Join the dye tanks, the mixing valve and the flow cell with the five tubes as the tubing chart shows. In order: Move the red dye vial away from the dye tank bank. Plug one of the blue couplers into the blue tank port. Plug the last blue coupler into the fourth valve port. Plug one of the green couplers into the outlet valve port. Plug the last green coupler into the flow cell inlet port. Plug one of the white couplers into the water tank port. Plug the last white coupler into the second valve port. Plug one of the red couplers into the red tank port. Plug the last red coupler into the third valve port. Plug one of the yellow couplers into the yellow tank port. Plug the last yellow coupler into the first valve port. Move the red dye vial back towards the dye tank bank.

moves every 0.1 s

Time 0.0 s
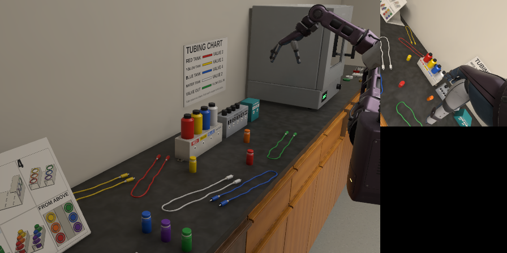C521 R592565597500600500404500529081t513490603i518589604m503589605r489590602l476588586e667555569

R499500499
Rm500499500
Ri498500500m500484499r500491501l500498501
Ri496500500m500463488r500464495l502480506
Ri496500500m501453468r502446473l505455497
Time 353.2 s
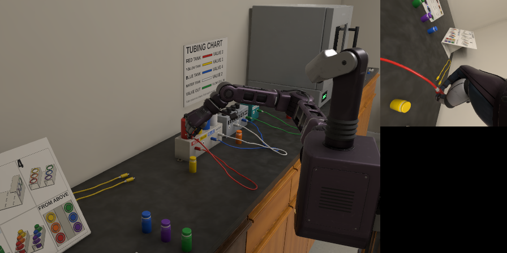C521 R501624550468588536426501432003t513528604i513549605m506538553r492535548l482534543e595596552

Rt500505499i501494498l500501500
Rm500500501r499501500l500500501
Rr499501501
Ri501494498
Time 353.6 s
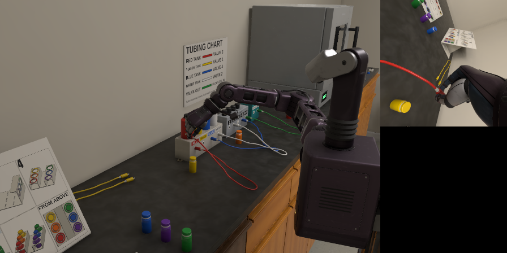C521 R501624550468588535426500432004t513528604i513550605m506538554r491536548l482535544e595596552

hold
B499496500
B498490500
B496484500
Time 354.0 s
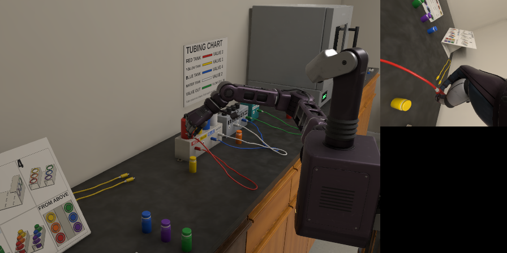C521 R502624552468588536426500432004t513528604i513550605m506538554r491536548l482535544e596596553

R501500501 B494478500
B492471500
B491465500
B490460499
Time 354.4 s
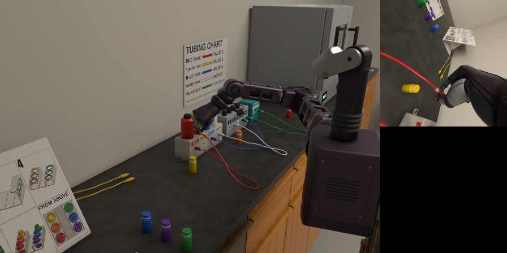C521 R509624563468588535426500432004t513528604i513550605m506538554r491536548l482535544e603596563

B488455499
B487451499
B486447500
B486444500
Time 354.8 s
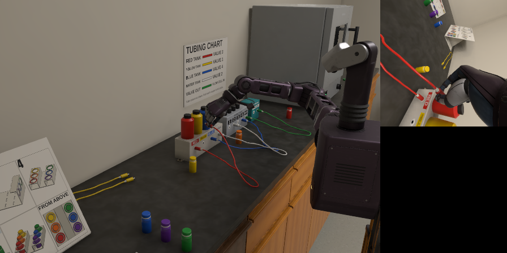C521 R522624581468588535426500433004t513528604i513550605m506538554r491536548l482535544e615596580

B485441500
B484439499
B484438499
B484438499
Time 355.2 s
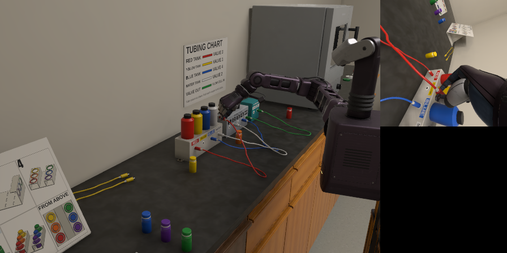C521 R535624601468588535426500433004t513528604i513550605m506538554r491536548l482535544e630596602

B484438500
B484438500
B485440499
B485443499
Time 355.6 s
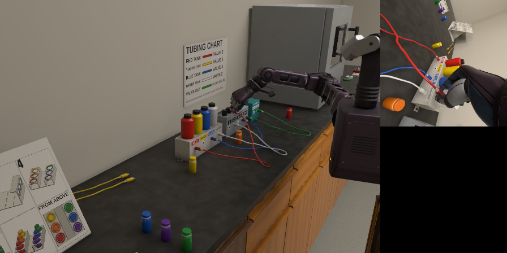C521 R552624626468588536426500433004t513528604i513550605m506538554r491536548l482535544e645596624

B485445499
B487448500
Rt500507498m500499501 B488452500
B489458500
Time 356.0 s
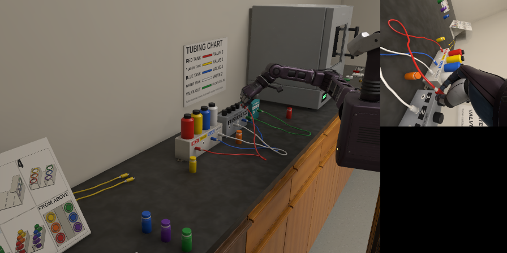C521 R565624644468588535426500433003t513528604i513549605m506537554r491536548l482535544e658596643

B490463499
B492467499
B493474500
B495480500
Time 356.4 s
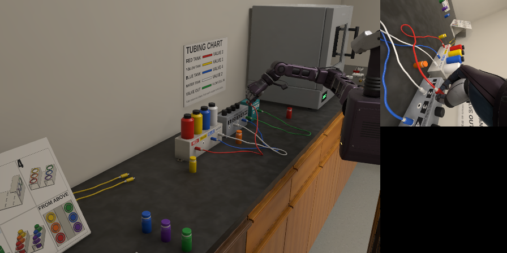C521 R572624655468588535426500433003t513528604i513550605m506537555r491536548l482535544e666596655

B496486500
B498493500
hold
hold
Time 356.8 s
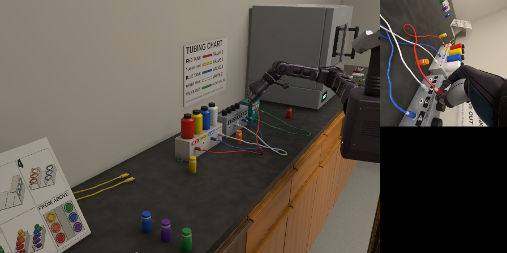C521 R574624657468588536426500433003t513528604i513550605m506537555r491536548l482535544e668596658

hold
hold
hold
hold
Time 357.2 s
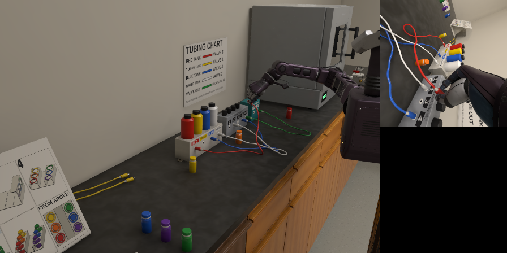C521 R574624657468588536426500433003t513528604i513550605m506537555r491536548l482535544e668596658

hold
hold
R500511500499498499500
R501524501497496497500t500509497i501492498
R501538502496494496500m500501499r500500499
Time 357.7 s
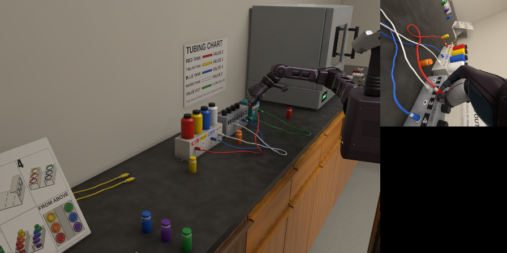C521 R574630657469589532428500431002t513529604i513550605m506537555r491536548l482535544e668597658

R501546503495493495500t500509497l500500499
R498549505495493495500i502490497m500501498
R494545508496494495500
R489533509497495496500
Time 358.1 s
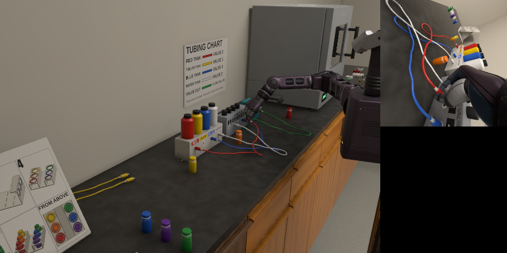C521 R573649660472593524435500424002t513529604i514550606m506538553r491536548l481535543e664601658

R486519509t500510497i501489496r500501499
R490507506
Rt500508498i501491497
Rt500509497
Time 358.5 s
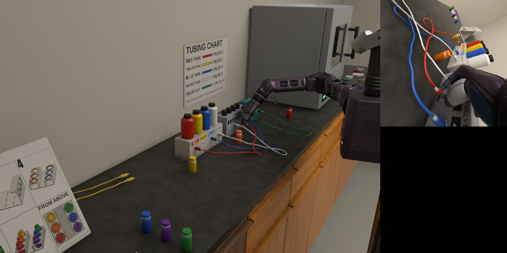C521 R569652662473594522436500423002t513529604i513549606m506538553r491536547l481535543e658602658

hold
hold
hold
hold
R499499499500499499500
